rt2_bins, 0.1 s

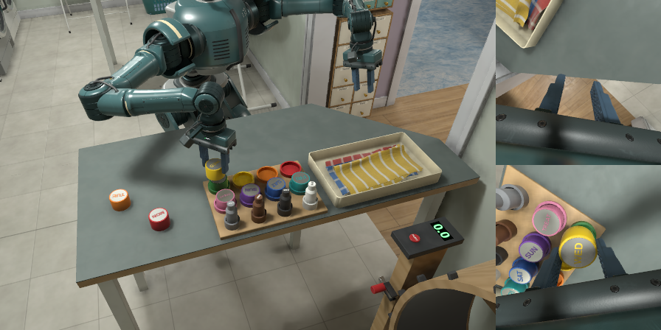R 411 -391 114, -1 -1 -100, -97 -23 1, 50. L 544 159 144, 25 -1 -97, -97 5 -25, 39. Base. Camera 1006 -916 822, -50 55 -67, 75 66 -2

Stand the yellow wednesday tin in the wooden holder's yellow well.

0 133 140 128 128 128 128 153 128 128 128 128 128 128 165 128 128 128
